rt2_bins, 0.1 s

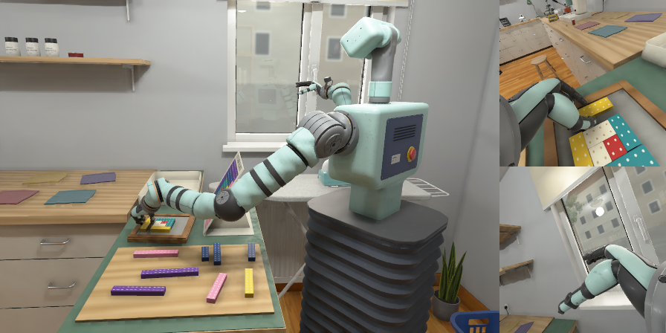R 515 -227 499, 74 64 -19, 66 -65 38, 81, tips 13 -10 103, 18 89 104, 3 90 105. L 560 509 37, 32 -40 -86, -65 -76 11, 16, tips 12 -19 105, 13 -58 105, 5 -38 53. Base. Camera -496 944 551, 72 -64 -27, -66 -75 2

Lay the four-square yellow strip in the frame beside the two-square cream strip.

0 128 128 128 128 128 128 0 128 128 128 128 128 128 128 128 128 127 128 130 120 134 128 198 128 128 128 128 127 128 128 128 128 128 128 128
